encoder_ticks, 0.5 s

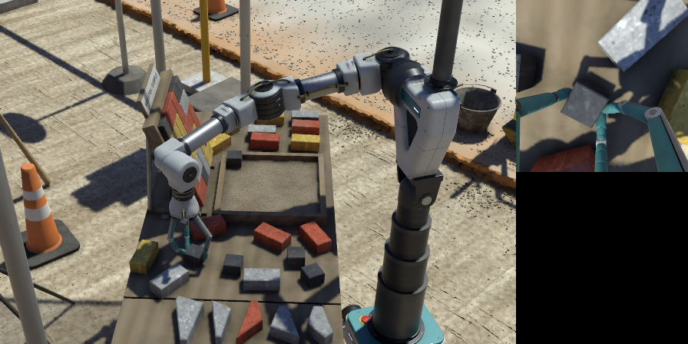R joints 81 9 -92 37 -93 80 -111, 702 -35 878, 0 0 -100, 76 -65 0, 31, tips 0 -56 200, 5 1 198, -5 1 198. Torso joints 407. Base. Camera 931 1558 2288, -22 -79 -58, -96 27 0
2974,2150,1006,2467,985,2962,787,31,0,-56,200,5,1,198,-5,1,198,407,0,0,2048

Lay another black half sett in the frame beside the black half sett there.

3042,2264,1017,2659,998,3026,835,30,0,-33,198,-5,-16,190,5,-16,190,407,0,0,2048
